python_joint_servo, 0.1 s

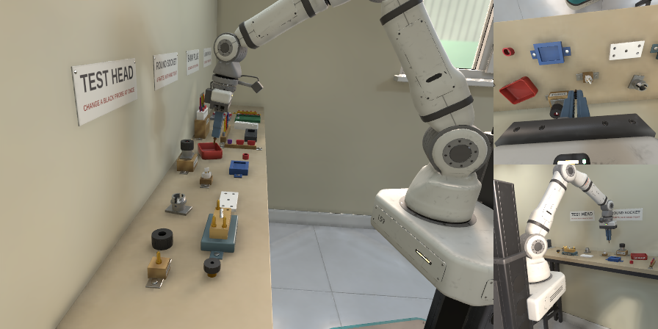R joints 30 26 96 3 50 -18, 565 -278 135, 14 -3 -99, 23 97 0, 5. Torso joints 409. Base. Camera 668 615 378, -20 -92 -35, -98 19 5
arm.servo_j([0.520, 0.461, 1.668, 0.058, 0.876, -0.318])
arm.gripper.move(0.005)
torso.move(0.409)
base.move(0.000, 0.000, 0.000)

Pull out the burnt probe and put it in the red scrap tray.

arm.servo_j([0.614, 0.516, 1.588, 0.090, 0.870, -0.430])
arm.gripper.move(0.000)
